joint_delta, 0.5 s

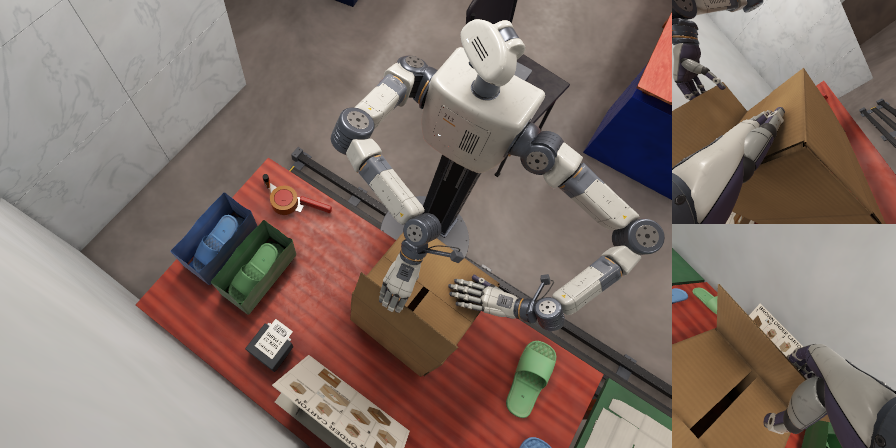R joints 108 0 -99 74 75 -69 67, 614 130 470, 2 0 -100, 98 22 2, 71, tips 15 5 125, 21 92 126, 4 89 125, -13 90 122, -28 92 108. L joints 22 80 -37 102 -44 57 97, 440 317 296, 9 -33 -94, -23 91 -34, 30, tips 55 -104 75, 27 -143 97, 5 -154 102, -17 -144 98, -40 -123 85. Torso joints 852. Base. Camera 987 199 1718, -31 -25 -92, -61 80 -1

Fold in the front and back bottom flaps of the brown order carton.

R496517467676449484668497t500500500i500494499m500500500r500500500l500500500 L509494493500472506519496t500500500i499501500m501507507r499502502l500500500
